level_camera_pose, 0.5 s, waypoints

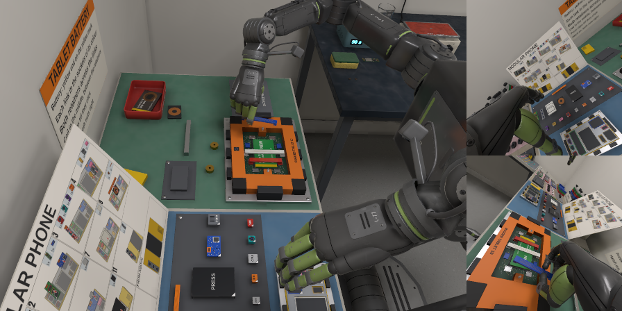R 89 643 742, 2 100 -2, -24 -1 -97, 1, tips 18 34 107, 19 57 108, 6 45 63, -9 41 57, -20 39 53. L 157 463 244, 0 100 0, 100 0 3, 96, tips 15 12 123, 21 -106 124, 4 -106 125, -13 -107 122, -28 -104 102. Base. Camera 710, 5 73 69, 100 -7 0
R522661435502600498476499403001t500500500i500500500m500500500r500500500l500500500 L539616311500600500600500503096t500500500i500500500m500500500r500500500l500500500 B500500500

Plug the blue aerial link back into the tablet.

R526672426503600499501499400000t500506497i501494497l500501499 B501500500
